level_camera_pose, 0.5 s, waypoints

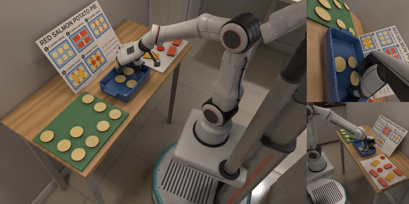R -106 878 934, -6 94 34, -98 1 -19, 39, tips 22 24 177, 21 108 178, 9 62 105, -14 57 94, -30 56 84. Base. Camera 909, 2 77 63, 100 -3 0
R473720483494594534402501481039t500500500i500500500m500500500r500500500l500500500 B500500500

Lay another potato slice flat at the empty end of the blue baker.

R467702477497595533401500490029t500510500i500491500l500500499
